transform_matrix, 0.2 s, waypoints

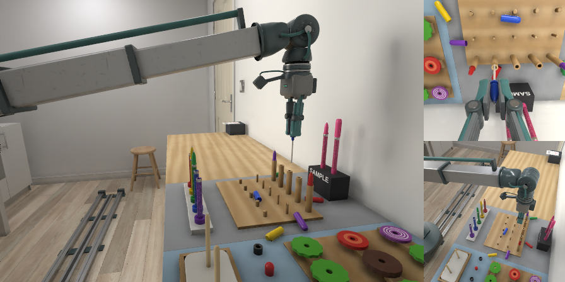R 995 -43 1031, 0 0 -100, -2 100 0, 10. Base. Camera 701 -599 1141, 15 96 -22, 99 -15 -2
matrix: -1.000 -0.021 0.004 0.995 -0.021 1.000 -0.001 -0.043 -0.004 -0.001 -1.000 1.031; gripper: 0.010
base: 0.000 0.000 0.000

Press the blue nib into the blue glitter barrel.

matrix: -1.000 -0.021 0.002 0.927 -0.021 1.000 -0.001 -0.044 -0.002 -0.001 -1.000 1.047; gripper: 0.000
